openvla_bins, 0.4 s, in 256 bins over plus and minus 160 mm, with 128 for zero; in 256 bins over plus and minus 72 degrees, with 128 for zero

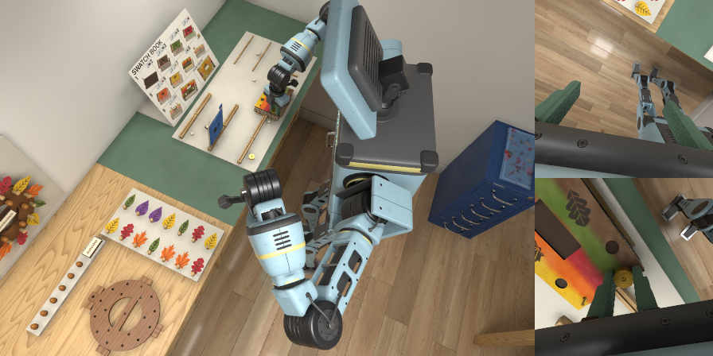R 33 -301 1566, -6 45 89, 67 68 -30, 23. L -23 112 942, -6 45 89, 16 -88 45, 110. Base. Camera 2120, 6 -45 -89

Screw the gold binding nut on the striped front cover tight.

128 128 128 123 167 204 1 128 128 128 128 128 128 255 128 128 128
